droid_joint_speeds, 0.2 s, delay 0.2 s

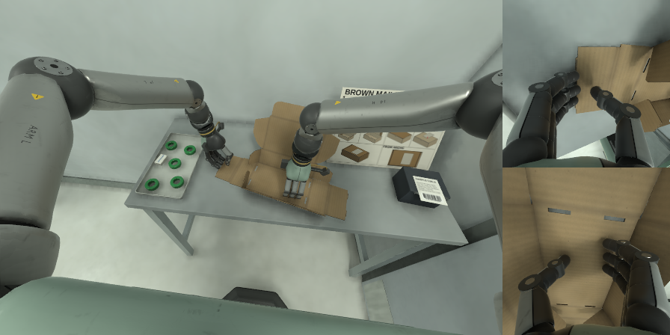R joints 101 18 -122 93 -59 9 -12, 536 -94 20, 0 2 -100, -100 6 0, 50, tips 0 -34 145, 23 33 146, 0 34 146, -23 33 146. L joints 100 27 -127 73 -50 31 -143, 617 179 25, -8 -28 -96, -25 -92 29, 14, tips 0 16 145, 23 -19 149, 0 -16 148, -23 -19 149. Torso joints 697. Base. Camera 129 11 618, 62 7 -78, 12 -99 0

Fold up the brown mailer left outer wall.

[0.00, 0.00, 0.00, 0.00, 0.00, 0.00, 0.00, 0.60, 0.000, 0.000, 0.000, 0.000, 0.000, 0.000, 0.000, 0.000, 0.000, 0.000, 0.000, 0.000, 0.08, 0.00, 0.04, 0.08, -0.05, 0.00, 0.06, 0.91, 0.000, 0.000, 0.000, 0.000, 0.015, -0.008, 0.000, 0.000, 0.000, 0.000, 0.010, -0.004, 0.001, 0.000, 0.000, 0.00]
